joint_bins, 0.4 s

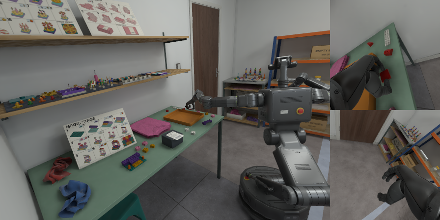R joints 66 69 -28 130 68 -96 47, 450 -300 133, 0 0 -100, 100 0 0, 44, tips 15 17 125, 24 76 125, 6 76 125, -10 40 66, -21 39 60. L joints 84 73 -69 72 49 -78 71, 531 658 22, 0 0 -100, -34 -94 0, 16, tips 17 -25 107, 18 -67 108, 7 -45 63, -10 -42 56, -22 -42 51. Torso joints 153. Base. Camera -1145 755 648, 93 10 -34, 8 -99 -9

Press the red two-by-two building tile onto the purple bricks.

128 128 128 127 128 128 128 117 128 128 128 128 128 128 128 128 128 128 128 128 128 128 128 119 179 135 154 157 155 84 2 128 128 128 128 128 128 128 128 128 128 128 128 128 128 128 128 128 128 128
